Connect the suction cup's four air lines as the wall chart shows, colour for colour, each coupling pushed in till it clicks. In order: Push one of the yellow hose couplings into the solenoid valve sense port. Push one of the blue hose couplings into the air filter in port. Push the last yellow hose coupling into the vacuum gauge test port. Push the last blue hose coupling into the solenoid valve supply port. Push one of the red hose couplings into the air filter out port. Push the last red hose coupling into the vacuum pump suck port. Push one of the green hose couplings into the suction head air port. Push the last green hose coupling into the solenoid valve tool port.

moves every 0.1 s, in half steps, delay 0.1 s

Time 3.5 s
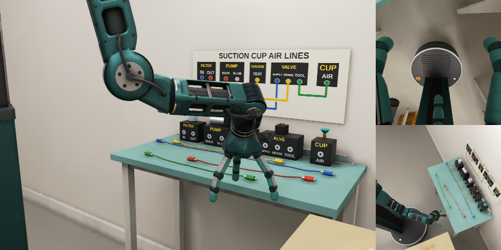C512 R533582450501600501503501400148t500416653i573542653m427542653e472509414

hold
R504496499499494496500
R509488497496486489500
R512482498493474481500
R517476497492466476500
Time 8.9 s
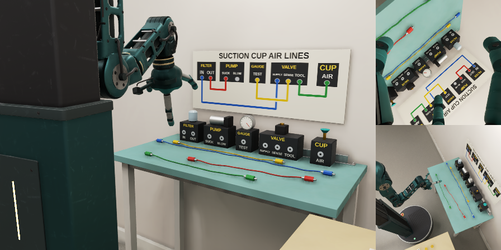C512 R488533517509563577500423563148t500416653i573542653m427542653e458511430

B562499483
B562499484
B561499485
B556499486
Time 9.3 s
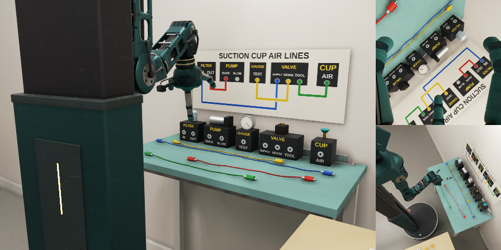C512 R507534542513564576503423564148t500416653i573542653m427542653e473511458

B549499488
B538500491
B525500494
B511500497
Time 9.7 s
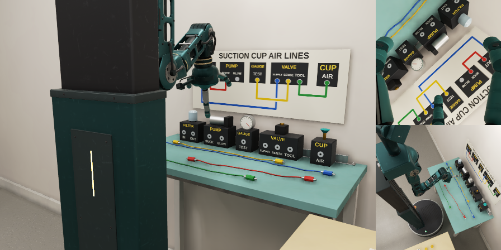C512 R520534558515564575506423564148t500416653i573542653m427542653e482511473

hold
hold
hold
hold
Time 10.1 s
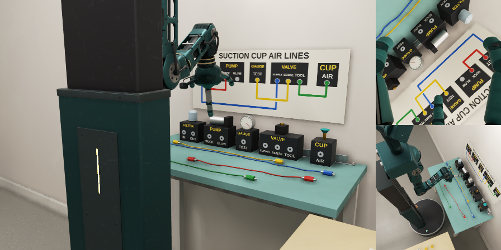C512 R520534557516563576506423563148t500416653i573542653m427542653e482511473

hold
Rt500502499i496498500m504498500
Rt500517505i482490505m518490505
Rt500530507i480488505m520488505
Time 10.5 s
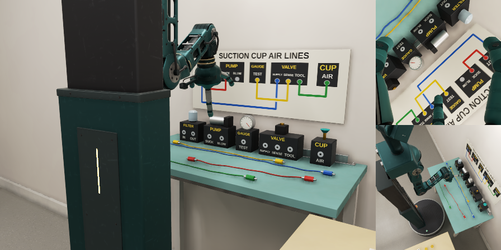C512 R521534558516564576506423564146t500418652i570540653m430540653e482511473

Rt500530506i480488504m520488504
Rt500533502i480488502m520488502
Rt500536495i480488500m520488500
Rt500537490i480488498m520488498
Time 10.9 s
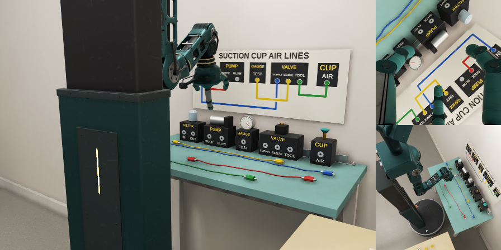C512 R520534558516564576506423564081t500458659i545526658m455526658e482511473

Rt500535485i482490497m518490497
Rt500532480i487492496m513492496
Rt500528477i491495496m509495496
Rt500523477
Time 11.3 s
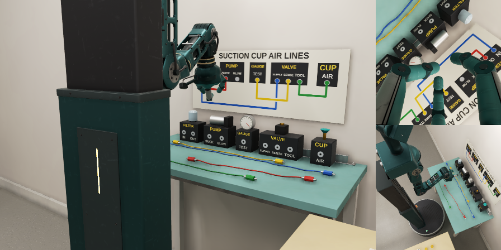C512 R520534558516563576506423564023t500504640i524514654m476514655e482511473

Rt500518481
Rt500514481
R500506500t500508484e500506500
R500518500t500503492e500518500
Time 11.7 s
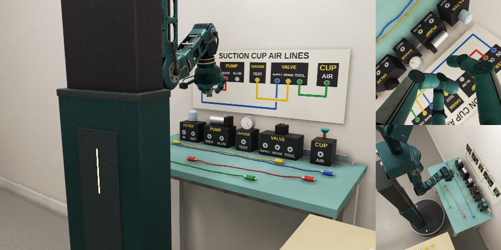C512 R520534558516564576506423564033t500525617i521512652m479512652e482511473

R500532500t500500495e500532500
R500542500t500500496e498540498
R500552500t500500495e497542495
R500552500e499542496
